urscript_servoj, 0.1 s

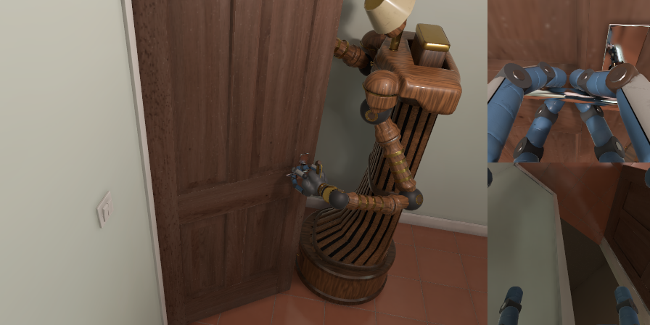R joints -30 116 81 74 68 111 46, 720 -320 1379, -6 9 -99, 9 99 9, 195, tips 0 -110 179, 109 0 179, 0 109 179, -109 0 179. L joints -17 -37 65 132 111 -81 65, 373 362 1022, 66 -73 -18, -46 -58 67, 13, tips 0 15 178, 17 0 178, -1 -17 179, -16 2 178. Torso joints 355. Camera 372 1924 2239, 13 -78 -61, -98 -19 5
servoj([-0.5284, 2.0306, 1.4075, 1.2899, 1.1817, 1.9436, 0.8093]) # right
rq_move(0) # right
set_thumb([0.000, -0.110, 0.179]) # right
set_index([0.109, 0.000, 0.179]) # right
set_middle([0.000, 0.109, 0.179]) # right
set_ring([-0.109, 0.000, 0.179]) # right
servoj([-0.3025, -0.6533, 1.1363, 2.3029, 1.9392, -1.4139, 1.1413]) # left
rq_move(238) # left
set_thumb([0.000, 0.015, 0.178]) # left
set_index([0.017, 0.000, 0.178]) # left
set_middle([-0.001, -0.017, 0.179]) # left
set_ring([-0.016, 0.002, 0.178]) # left
set_torso([0.355])

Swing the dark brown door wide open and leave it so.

servoj([-0.5296, 2.0292, 1.4076, 1.2927, 1.1821, 1.9415, 0.8081]) # right
servoj([-0.3254, -0.6697, 1.2494, 2.2172, 2.0212, -1.4832, 1.0790]) # left
rq_move(239) # left
set_thumb([0.000, 0.016, 0.177]) # left
set_index([0.016, -0.002, 0.177]) # left
set_middle([0.002, -0.016, 0.177]) # left
set_ring([-0.017, 0.001, 0.178]) # left
set_torso([0.356])
